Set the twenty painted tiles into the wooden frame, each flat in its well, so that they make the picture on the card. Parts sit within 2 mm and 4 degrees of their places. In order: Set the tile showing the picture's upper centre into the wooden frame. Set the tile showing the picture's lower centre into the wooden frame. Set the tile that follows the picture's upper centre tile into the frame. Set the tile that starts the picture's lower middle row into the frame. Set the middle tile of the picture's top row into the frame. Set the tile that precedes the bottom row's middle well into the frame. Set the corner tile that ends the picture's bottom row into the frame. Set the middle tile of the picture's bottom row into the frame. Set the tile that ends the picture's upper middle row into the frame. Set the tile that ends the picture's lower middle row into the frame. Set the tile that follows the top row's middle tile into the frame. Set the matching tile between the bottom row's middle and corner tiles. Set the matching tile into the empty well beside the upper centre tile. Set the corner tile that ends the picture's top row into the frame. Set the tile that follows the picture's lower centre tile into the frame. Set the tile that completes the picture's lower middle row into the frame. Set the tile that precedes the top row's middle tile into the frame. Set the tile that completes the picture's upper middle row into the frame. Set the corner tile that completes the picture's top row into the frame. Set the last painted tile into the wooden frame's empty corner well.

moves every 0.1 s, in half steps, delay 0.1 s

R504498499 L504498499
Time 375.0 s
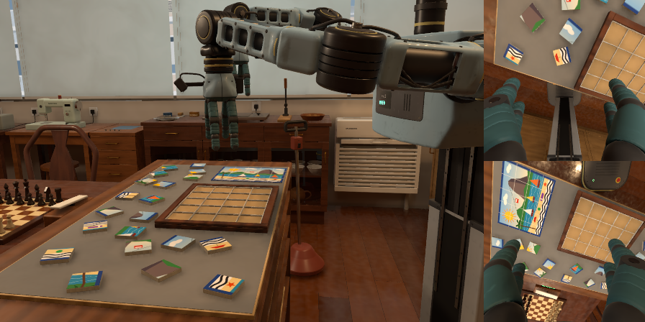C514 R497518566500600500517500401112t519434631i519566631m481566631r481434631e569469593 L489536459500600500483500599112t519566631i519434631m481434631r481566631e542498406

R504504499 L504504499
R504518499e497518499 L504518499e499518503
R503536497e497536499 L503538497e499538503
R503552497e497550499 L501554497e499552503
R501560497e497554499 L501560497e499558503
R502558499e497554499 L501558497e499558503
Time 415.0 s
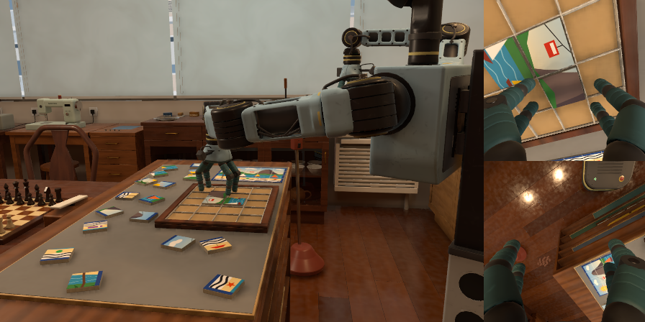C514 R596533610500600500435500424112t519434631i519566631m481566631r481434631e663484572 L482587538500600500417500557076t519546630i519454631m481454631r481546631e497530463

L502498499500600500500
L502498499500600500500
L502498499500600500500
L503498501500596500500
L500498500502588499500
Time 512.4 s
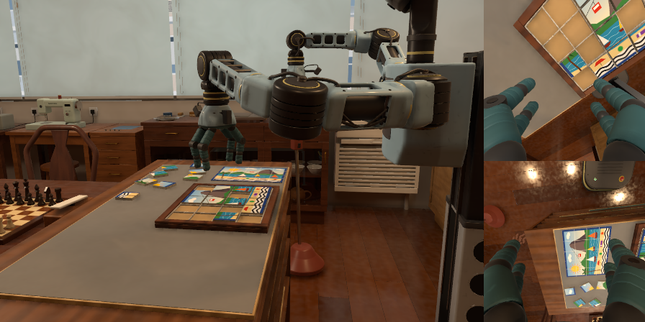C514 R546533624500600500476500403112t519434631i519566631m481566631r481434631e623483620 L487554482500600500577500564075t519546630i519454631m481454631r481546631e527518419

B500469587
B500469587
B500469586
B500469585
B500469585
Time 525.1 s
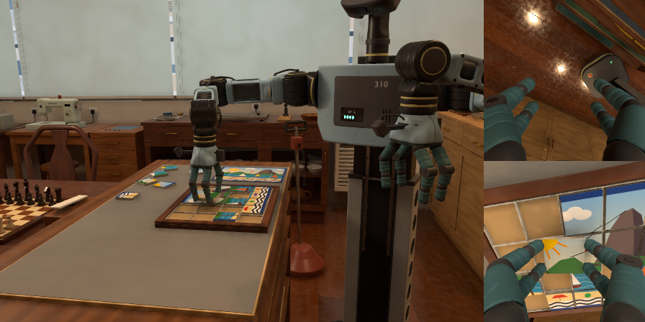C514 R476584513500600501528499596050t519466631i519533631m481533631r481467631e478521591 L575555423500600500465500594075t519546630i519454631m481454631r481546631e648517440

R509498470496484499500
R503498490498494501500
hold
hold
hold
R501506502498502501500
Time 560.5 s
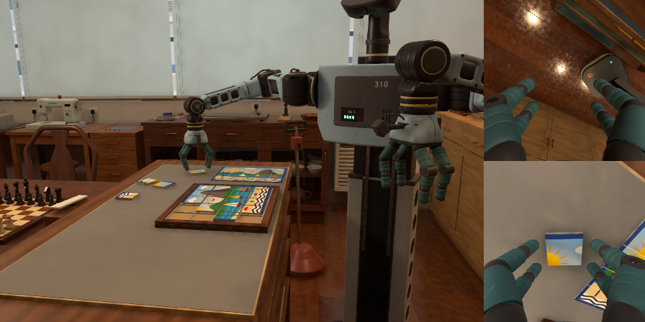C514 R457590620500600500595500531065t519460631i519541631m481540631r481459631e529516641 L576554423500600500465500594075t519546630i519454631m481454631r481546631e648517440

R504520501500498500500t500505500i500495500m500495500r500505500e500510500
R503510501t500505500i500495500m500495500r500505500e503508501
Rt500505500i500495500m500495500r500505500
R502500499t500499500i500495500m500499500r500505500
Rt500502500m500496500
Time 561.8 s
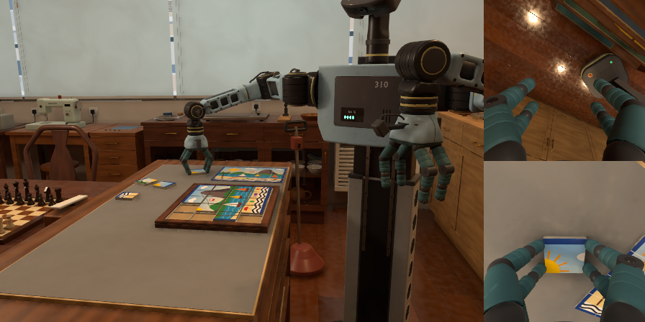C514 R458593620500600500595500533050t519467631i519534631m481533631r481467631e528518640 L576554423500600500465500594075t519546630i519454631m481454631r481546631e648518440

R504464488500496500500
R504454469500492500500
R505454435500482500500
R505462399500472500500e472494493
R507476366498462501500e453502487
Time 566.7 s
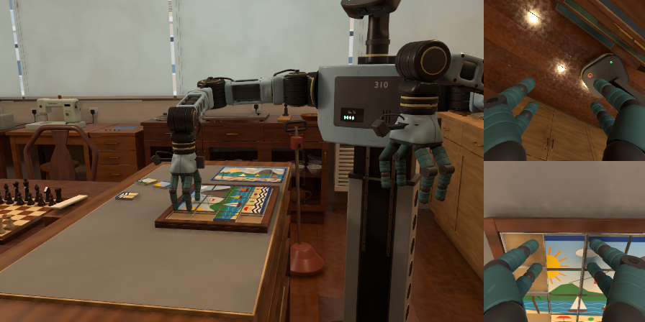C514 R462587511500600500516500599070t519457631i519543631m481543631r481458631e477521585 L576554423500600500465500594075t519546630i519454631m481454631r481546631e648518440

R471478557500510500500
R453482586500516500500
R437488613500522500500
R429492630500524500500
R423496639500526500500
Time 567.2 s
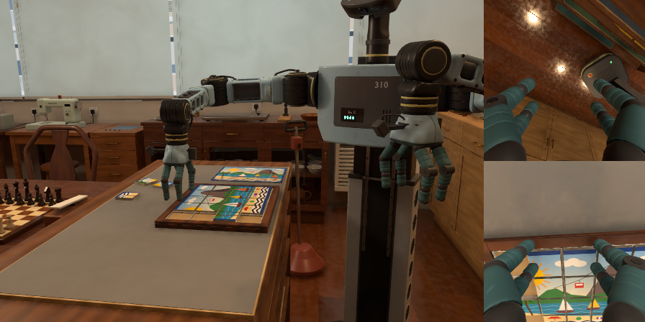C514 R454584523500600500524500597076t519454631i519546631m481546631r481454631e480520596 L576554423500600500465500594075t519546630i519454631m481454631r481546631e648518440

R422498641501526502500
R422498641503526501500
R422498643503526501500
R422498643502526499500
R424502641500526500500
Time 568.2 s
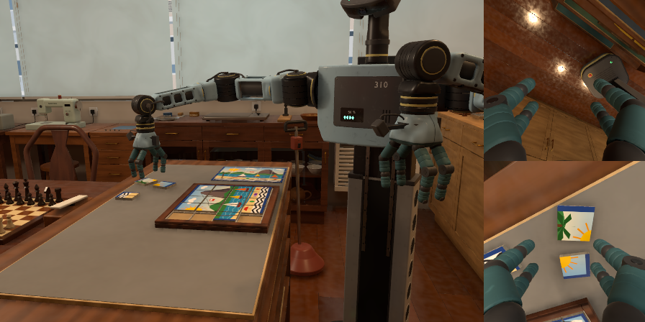C514 R420584582501600499559500581076t519454631i519546631m481546631r481454631e489518614 L575554423500600500465500594075t519546630i519454631m481454631r481546631e648518440

R488504525
hold
R501500502501500502500
hold
hold
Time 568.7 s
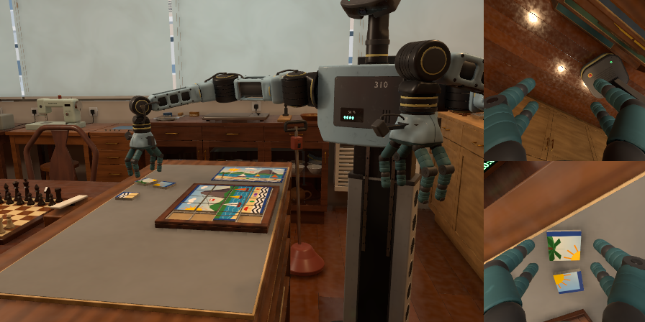C514 R416586589500600500562500579076t519454631i519546631m481546631r481454631e488518613 L576554423500600500465500594075t519546630i519454631m481454631r481546631e648518440

hold
R504510499t500506500i500494500m500495500r500506500
R504522499500498500500
R504534499t500506500m500495500
R504534501500498500500t500506500i500495500m500495500r500505500
R504528501t500506500i500495500m500495500r500505500
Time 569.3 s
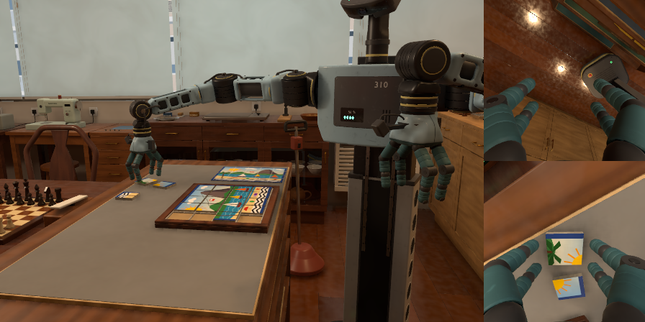C514 R416590588500600500561500579064t519460631i519541631m481541631r481459631e488518612 L575554423500600500465500594075t519546630i519454631m481454631r481546631e648518440

R503518501t500505500i500495500m500495500r500505500
R503510501t500505500i500495500m500495500r500505500
Rt500505500i500495500m500495500r500505500
Rt500500501i500499500m500495500r500505500
Rt500499500m500499500r500501500
Rt500505499i500492499m500493499r500507499
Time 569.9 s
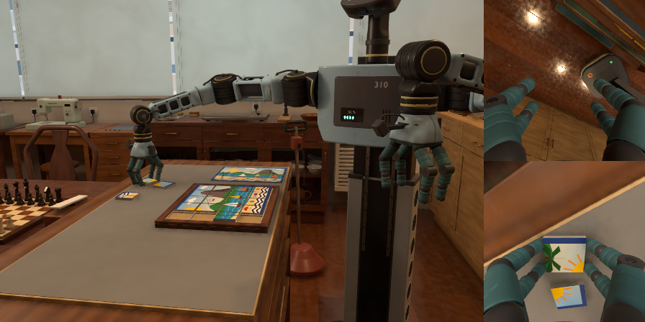C514 R416593589500600500561500579053t519466631i519535631m481535631r481466631e487519611 L576554423500600500465500594075t519546630i519454631m481454631r481546631e648518440

Rt500512498i500484498m500485498r500515498
Rt500515497i500478496m500479496r500521496
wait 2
R504488501
R506478498500498500500
R511462488500492500500
R518454473500484500500
R537454443500464500500
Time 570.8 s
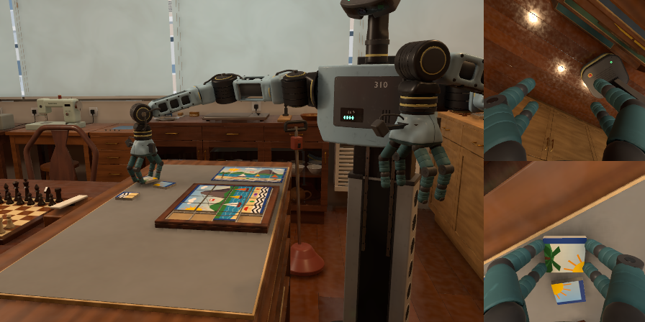C514 R417591588500600500560500580050t519467631i519534631m481534631r481467631e488518612 L575554423500600500465500594075t519546630i519454631m481454631r481546631e648518440

R556462411500446500500
R574476383500428500500
R585488365500416500500
R590496355499410498500
R592498350499408498500
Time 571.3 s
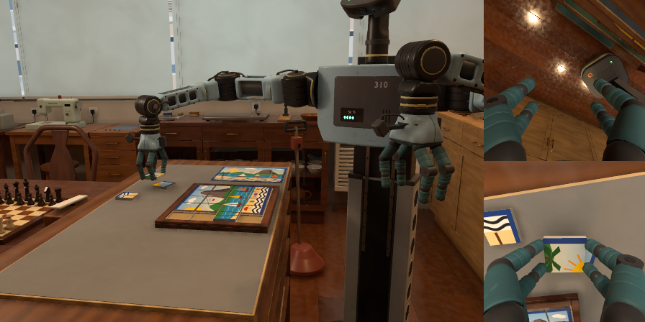C514 R428584569499600501523499597050t519467631i519534631m481534631r481467631e489517614 L576554423500600500465500594075t519546630i519454631m481454631r481546631e648518440

R594498349499408498500
R594498349499408498500
R595498351499408498500
R595500351497408499500
R594500349497408499500e462516401
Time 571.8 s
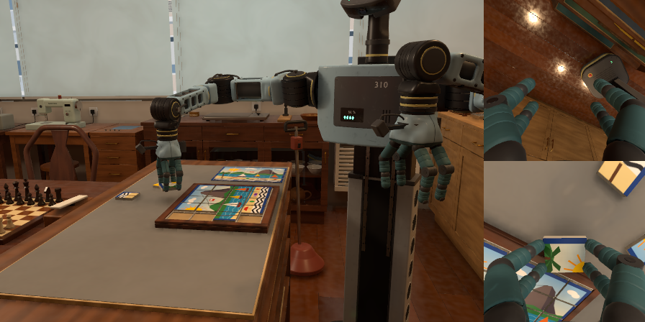C514 R448584537499600501456499590050t519467631i519534631m481534631r481467631e483520604 L575554423500600500465500594075t519546630i519454631m481454631r481546631e648518440

R593500352499408498500e467510391
R590498355499410498500
R587498364499414498500
R573500386497430499500
R555500415497446499500
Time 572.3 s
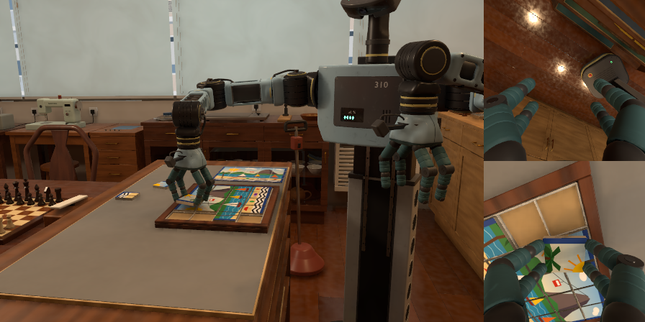C514 R467584505500600501409499542050t519467631i519534631m481534631r481467631e477523581 L576554423500600500465500594075t519546630i519454631m481454631r481546631e648518440

R535500448498468501500
R519500475498484501500
R507498491498494501500
R502498499
hold
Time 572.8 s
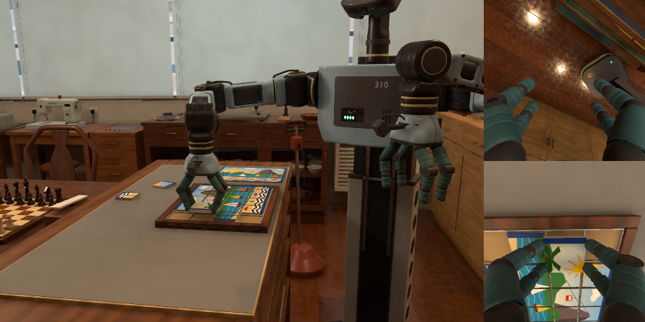C514 R474584493500600500402500518050t519467631i519534631m481534631r481467631e477524570 L576554423500600500465500594075t519546630i519454631m481454631r481546631e648518440

hold
hold
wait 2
R503506501
R501512504
R501516504
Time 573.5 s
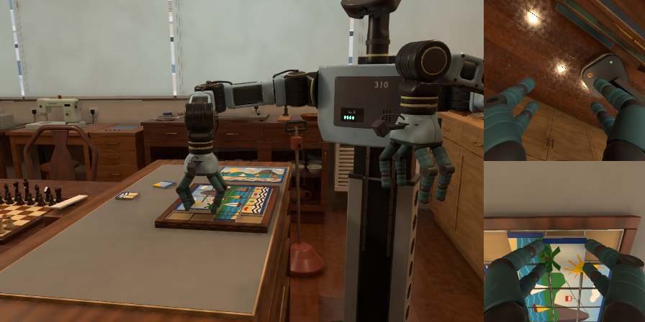C514 R474584493500600500402500518050t519467631i519534631m481534631r481467631e477524570 L576554423500600500465500594075t519546630i519454631m481454631r481546631e648518440

R501516504
R503512501
R503508501
R503504501500500500500
hold
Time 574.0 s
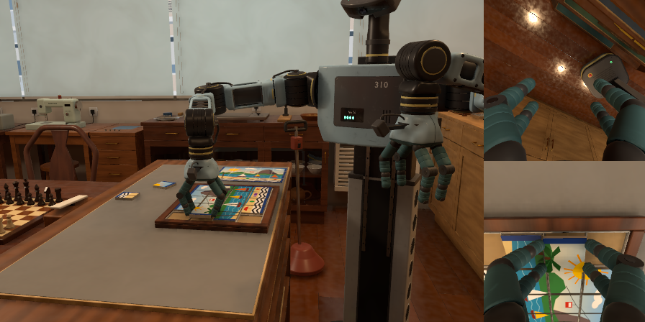C514 R474588493500600500402500518050t519467631i519534631m481534631r481467631e477525570 L576554423500600500465500594075t519546630i519454631m481454631r481546631e648518440

hold
hold
Rt500507499i500489498m500490498r500510498
Rt500499500i500499500m500499500r500500499
Rt500498500i500502500m500502500r500498500
Rt500497500i500503500m500503500r500497500
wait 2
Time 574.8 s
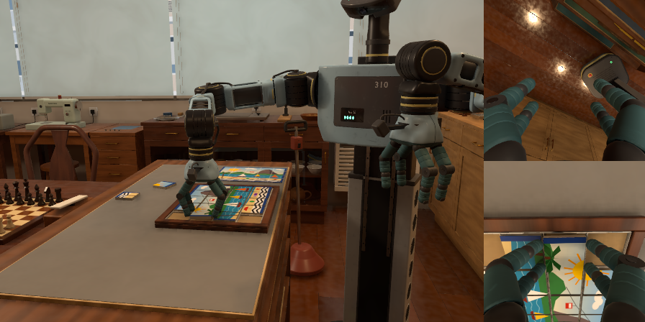C514 R474588493500600500402500518056t519465631i519537631m481536631r481465631e477525570 L576554423500600500465500594075t519546630i519454631m481454631r481546631e648518440

Rt500499500
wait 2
R501494502t500490500i500509500m500509500r500490500
R501488504
R496482514
R489478529500502500500t500497500r500496500
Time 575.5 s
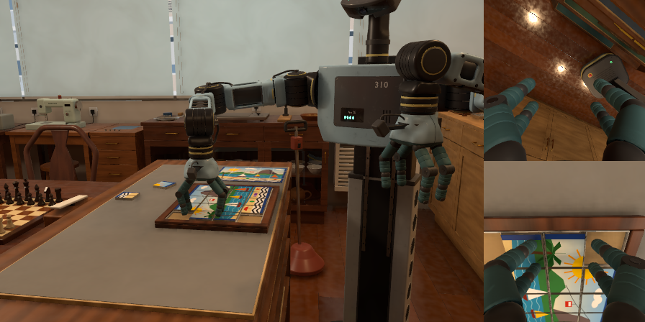C514 R474587493500600500402500518072t519455631i519544631m481544631r481456631e477525570 L576554423500600500465500594075t519546630i519454631m481454631r481546631e648518440

R474478560500506500500
R460482592500510500500
R445488623500514500500
R436494640502514499500
R431496649502516499500
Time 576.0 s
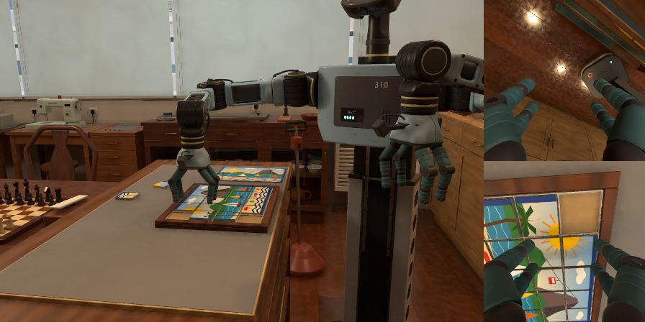C514 R466584510500600499403500524076t519454631i519546631m481546631r481454631e477523584 L576554423500600500465500594075t519546630i519454631m481454631r481546631e648518440

R430498653502516499500
R430500653502516499500
R430498653502516499500
R432500653500516500500
R432500653501516502500e546488571
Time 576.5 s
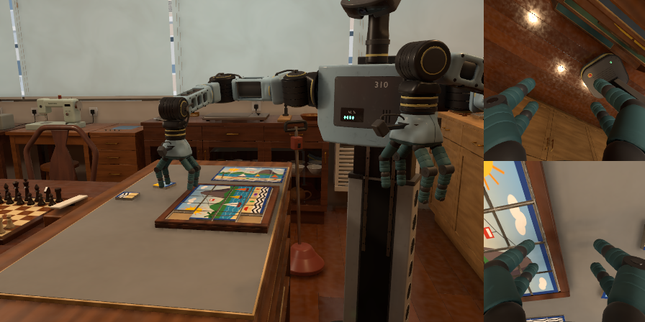C514 R450584543501600500406501535076t519454631i519546631m481546631r481454631e485518608 L576554423500600500465500594075t519546630i519454631m481454631r481546631e648518440

R434504647501516502500
R438506640503514501500
R447506618503512501500
R461506590503510501500
R477504555
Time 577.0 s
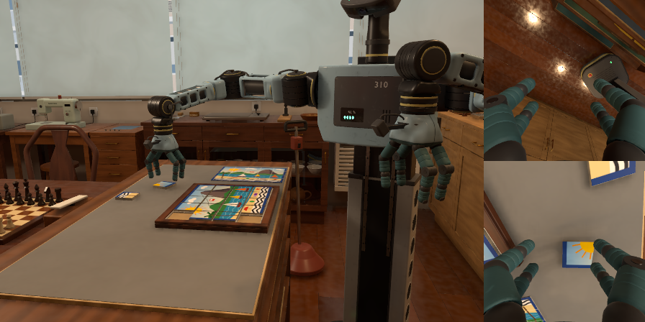C514 R437585572501600499411501545076t519454631i519546631m481546631r481454631e494516620 L575554423500600500465500594075t519546630i519454631m481454631r481546631e648518440

R490504527
hold
hold
R503498501
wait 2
R504510501t500506500i500494500m500494500r500505500
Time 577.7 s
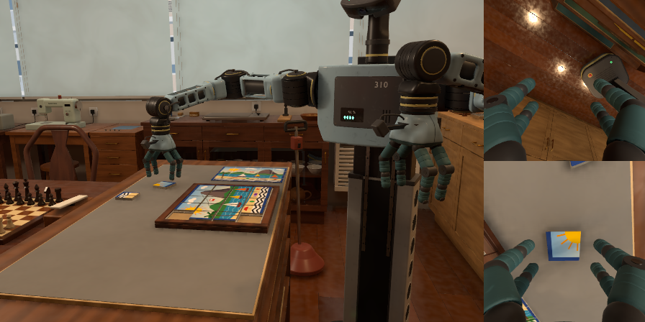C514 R434586577500600500411500546076t519454631i519546631m481546631r481454631e495515621 L575554423500600500465500594075t519546630i519454631m481454631r481546631e648518440

R504524501
R504534501t500506500r500505500
R504534501t500505500i500495500m500495500r500505500
R504528499t500505500i500495500m500495500r500505500
R504520501t500505500i500495500m500495500r500505500
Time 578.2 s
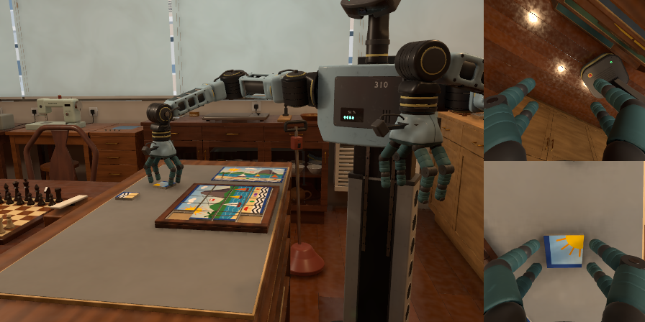C514 R434591577500600500411500546062t519461631i519539631m481539631r481460631e495516621 L575554423500600500465500594075t519546630i519454631m481454631r481546631e648518440

Rt500505500i500495500m500495500r500505500
R503502501t500505500i500495500m500495500r500505500
Rt500505500i500495500m500495500r500505500
Rt500499500i500500501m500500501r500505500
Rt500505499i500493499m500493499r500507499
Rt500510498i500485497m500484497r500514497
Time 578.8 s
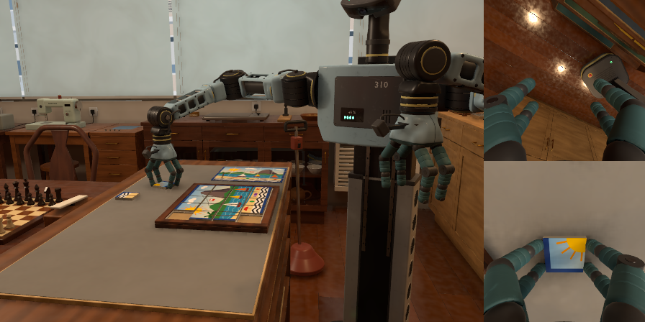C514 R435593577500600500411500546053t519466631i519535631m481535631r481465631e494516620 L576554423500600500465500594075t519546630i519454631m481454631r481546631e648518440

Rt500515497i500478495m500477495r500520496
Rr500520496
Rt500513498
hold
R503494501
R503484501
R505470496500504500500
R506458487500512500500
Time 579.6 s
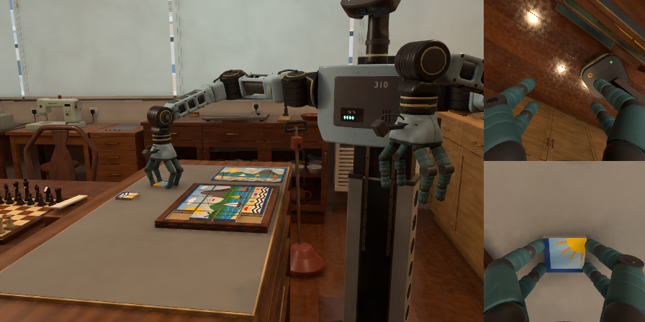C514 R434593578500600500411500546050t519467630i519534631m481534631r481467631e494516620 L575554423500600500465500594075t519546630i519454631m481454631r481546631e648518440

R511454471500528500500
R517458452500548500500e491508493
R525470430500568500500
R528482414500586500500
R531492405498596501500
